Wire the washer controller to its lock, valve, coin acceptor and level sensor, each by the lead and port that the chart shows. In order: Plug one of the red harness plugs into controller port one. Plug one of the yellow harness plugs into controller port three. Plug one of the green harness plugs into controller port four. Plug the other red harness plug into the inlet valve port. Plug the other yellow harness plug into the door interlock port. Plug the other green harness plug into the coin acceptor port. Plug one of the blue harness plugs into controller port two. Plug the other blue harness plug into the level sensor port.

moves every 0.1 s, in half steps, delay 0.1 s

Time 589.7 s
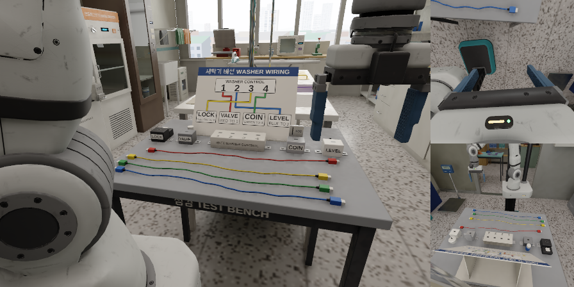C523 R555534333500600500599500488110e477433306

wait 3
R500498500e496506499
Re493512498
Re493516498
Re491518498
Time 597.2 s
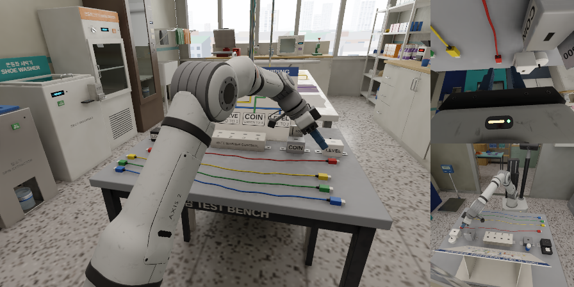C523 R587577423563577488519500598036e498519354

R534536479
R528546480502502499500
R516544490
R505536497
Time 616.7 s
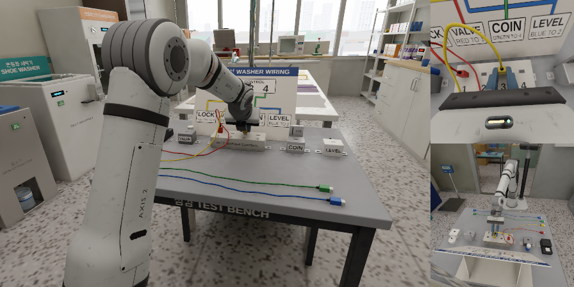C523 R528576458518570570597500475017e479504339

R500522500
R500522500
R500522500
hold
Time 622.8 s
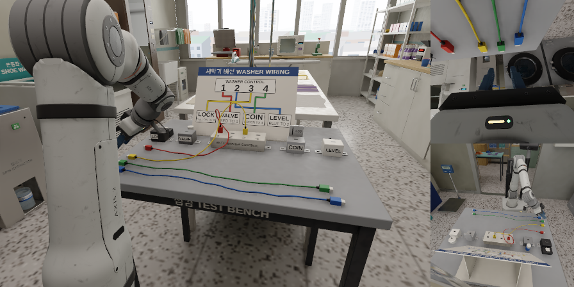C523 R423575426433571522470500405034e461499328

R499558498
R499550498500498500500
R499534498
R500522500
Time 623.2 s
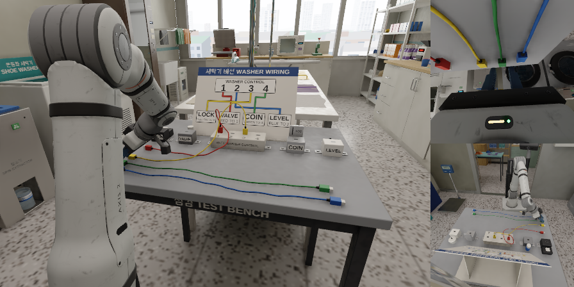C523 R423586426432570519473500404028e461500333

R500516500
hold
hold
R500500500
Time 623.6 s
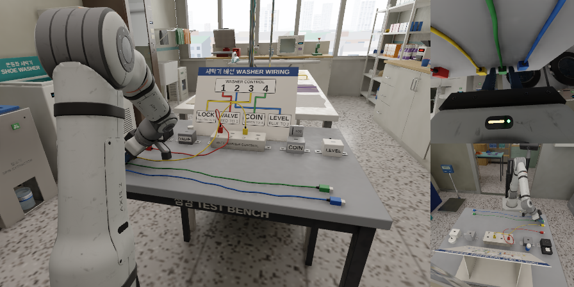C523 R423590426432570519473500404028e461501335

R500500500500500500472
hold
hold
hold
hold
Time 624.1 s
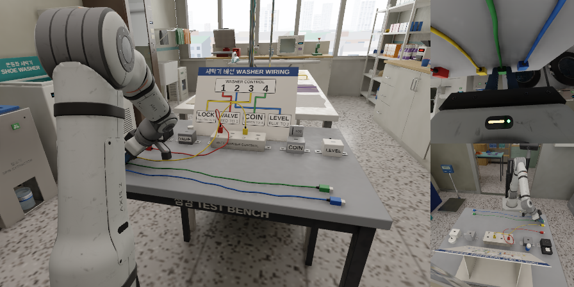C523 R423590426432570520473500404017e461501335

hold
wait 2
R504482501501498498500
R511462501502494493500
R526442503508488485500
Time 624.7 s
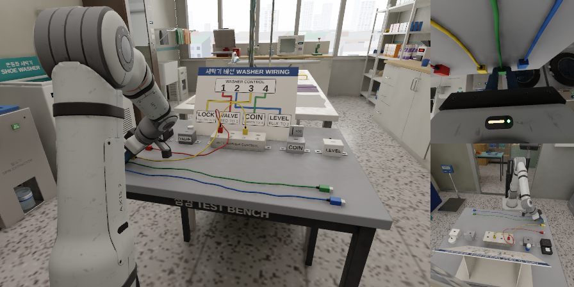C523 R423588426432571519474501403017e461501334

R539432508513482478500
R550428509514478474500
R557428512515478471500
R561430512515478471500
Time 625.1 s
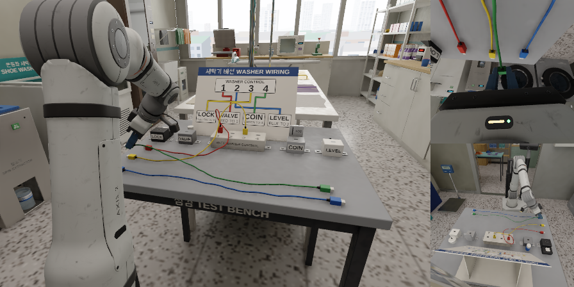C523 R432573428442580518488513402017e462499329

R561430512516476473500
R564434514516476473500
R570440514515478471500
R577448517515478471500
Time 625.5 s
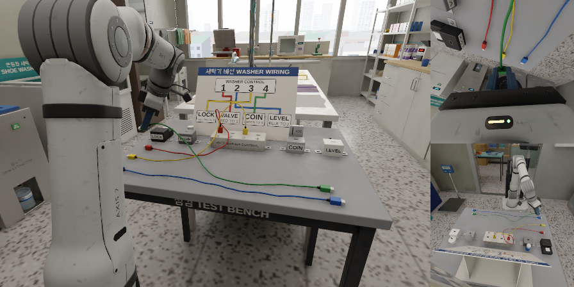C523 R446559431456588519509526404017e463499328

R581456517515478471500
R588466520515478471500
R591476521515476471500
R595490522515476471500
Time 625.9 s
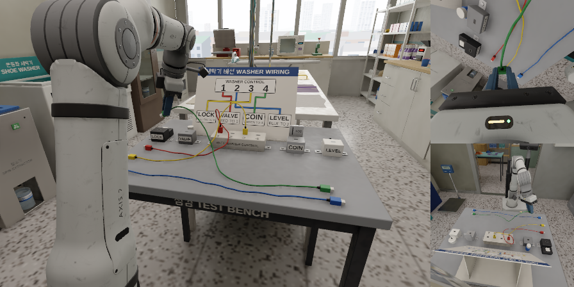C523 R464550435472593524531532410017e465499329

R597498522515478471500
R596498520517478471500
R595500522517478471500
R595500522515478471500
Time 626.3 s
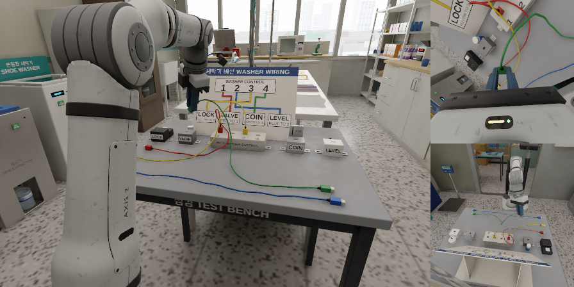C523 R485549440486594531552534422017e468500332

R595500522515478471500
R595498522517478471500
R595498522517478471500
R596498524515478471500
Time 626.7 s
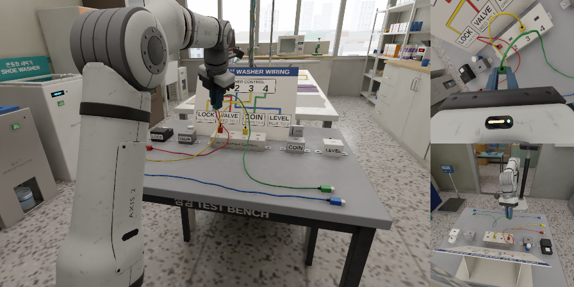C523 R505549446500591541571529436017e472501334

R596498524515478471500
R593502523517478471500
R591508521517478471500
R586524520517478471500
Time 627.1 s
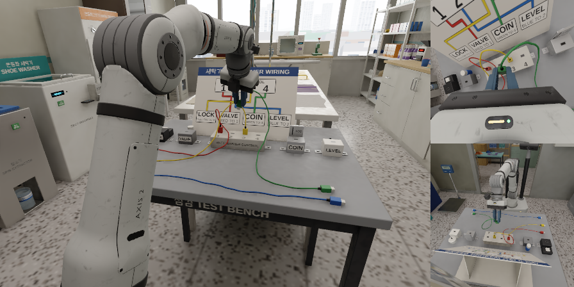C523 R525549451510585552586519452017e478503337

R576542519517478471500
R556562514516478473500
R534572510514480474500
R516566504511486480500
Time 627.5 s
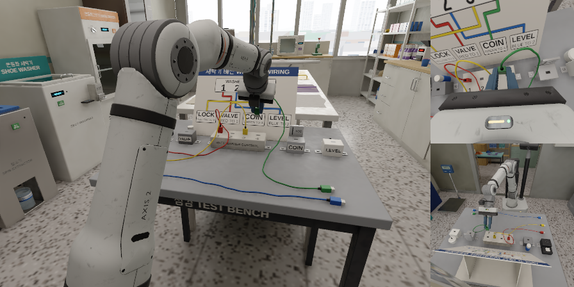C523 R539559455516575564595506469017e482505338

R502550501508492490500
R499526498
hold
hold
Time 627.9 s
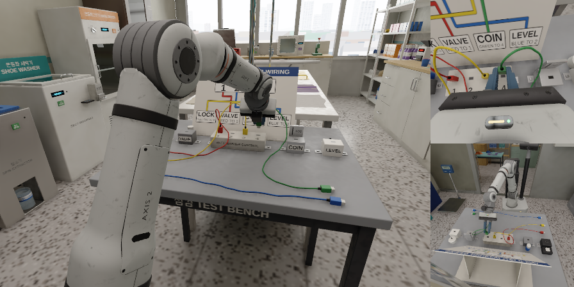C523 R540568455518571568597500475017e483505338

hold
R498512501
R498524501499500498500
R499526502
R498520501
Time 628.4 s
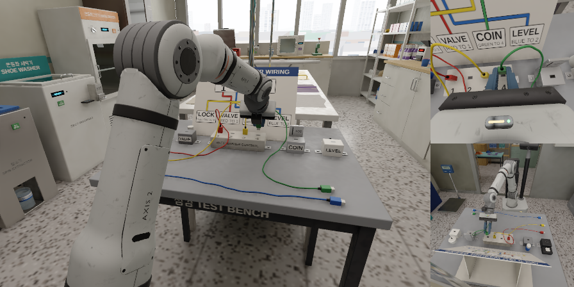C523 R540571455518571568597500475017e483505338

R500516500
R500512500
R500512500
R500512500
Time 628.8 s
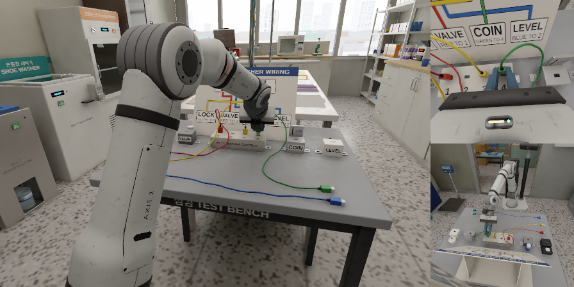C523 R540575456518571568597499475017e484506339

R500512500
R500518500
R500522500
R500528500
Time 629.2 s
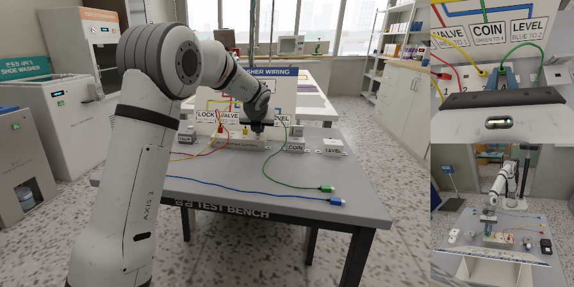C523 R540575456519569569597499475017e484506339

R500530500
R500534500
hold
hold
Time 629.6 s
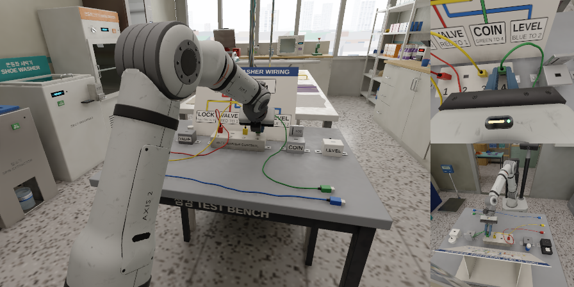C523 R540575456519568571597499474017e484505339

hold
R501522502
R501508502
R501494502
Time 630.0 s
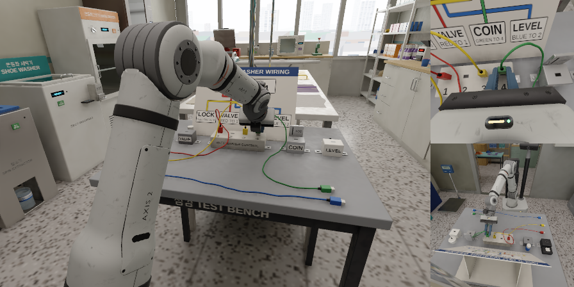C523 R540575455519568570597499474017e484506339

R501478502
R500470500
R499474498
R500486500
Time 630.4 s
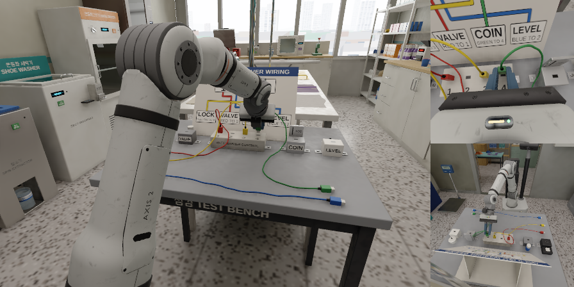C523 R540572456518571568597499475017e483505339

hold
hold
hold
R499512498
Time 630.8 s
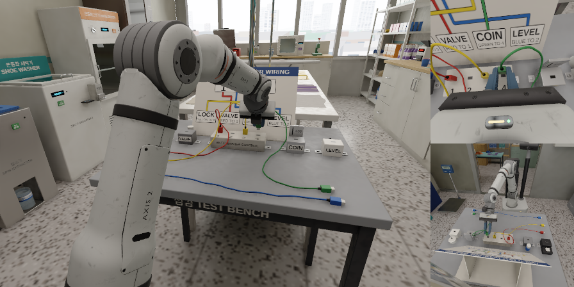C523 R540570456518571568597499475017e483505338

R499522496
R499524498
R499518498
R500514500
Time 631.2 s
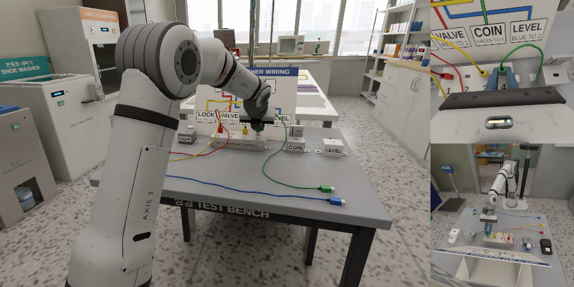C523 R540574455518571568597499475017e483505339

R500512500
R500512500
R500516500
hold
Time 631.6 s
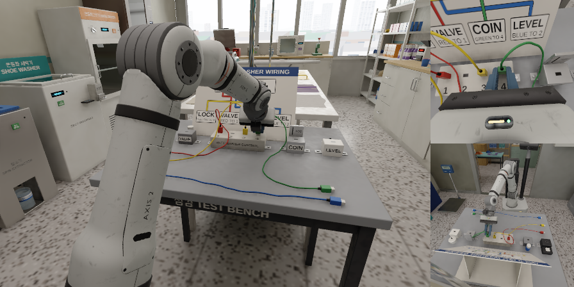C523 R540576455519570569597499475017e484506339

hold
hold
R500514500
R500520500
R500522500
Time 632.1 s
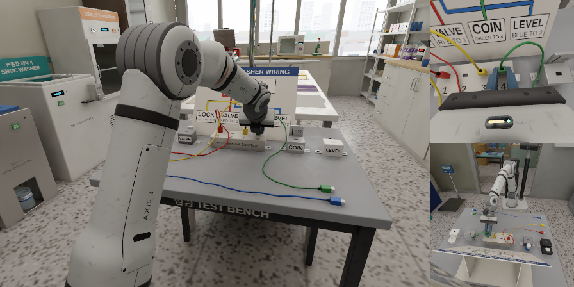C523 R540576455519570569597499474017e484506339

R501524502
hold
hold
R500506500
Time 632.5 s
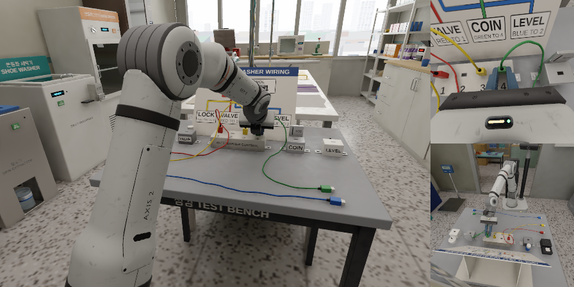C523 R540578455519570569597499475017e484506340

R500498500
hold
hold
hold
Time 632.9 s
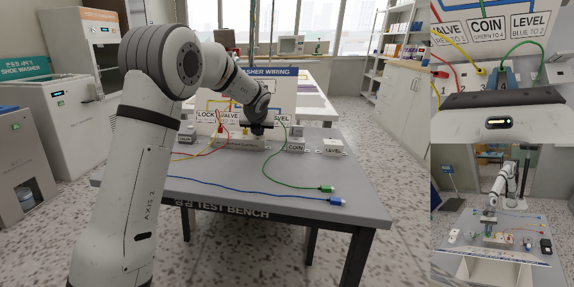C523 R540578455518571568597499475017e484506340

hold
R500496500
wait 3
R500498500500500500519
hold
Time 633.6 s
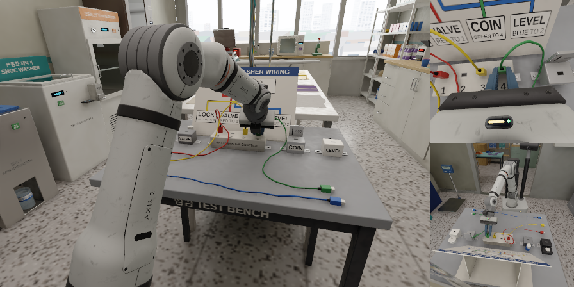C523 R540578455518571568597499475017e484506340

hold
hold
hold
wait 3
R500502500
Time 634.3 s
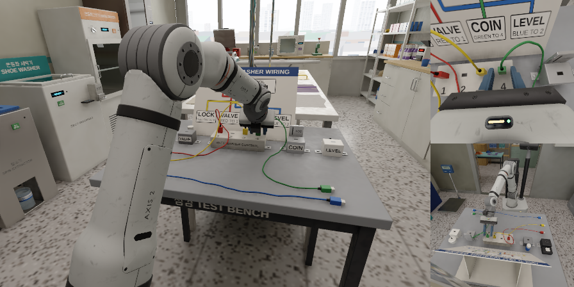C523 R540577455518571568597499475036e484506340

hold
hold
hold
R496484485
R490466470
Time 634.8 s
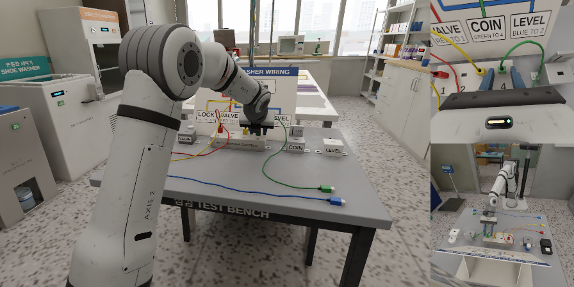C523 R540578455518571568597499475036e484506340

R481446462498506507500
R474442466493512514500
R470438473491516521500
R466440482488520526500
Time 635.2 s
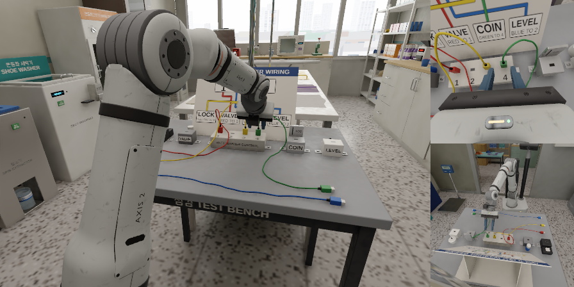C523 R536568448518573566595504470036e480502332

R463442493486522526500
R457448501486522526500
R447456504487522528500
R438466506487522528500
